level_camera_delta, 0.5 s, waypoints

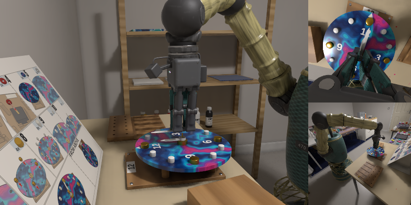R 61 176 494, 1 100 1, -15 -1 99, 11. Camera 284, -1 25 97, 100 2 0

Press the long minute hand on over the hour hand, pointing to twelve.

R500505501500502501497
